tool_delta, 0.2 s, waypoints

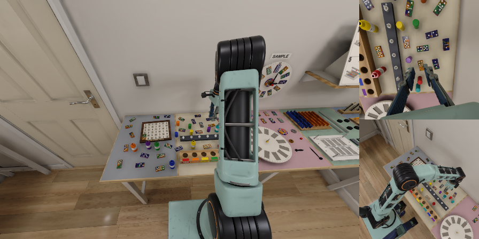R 217 547 576, 0 100 -1, -26 1 97, 30. Base. Head -3 45. Camera 1500, 0 71 71, 100 0 0

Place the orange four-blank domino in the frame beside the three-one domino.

R486501542499500504499 B500501500
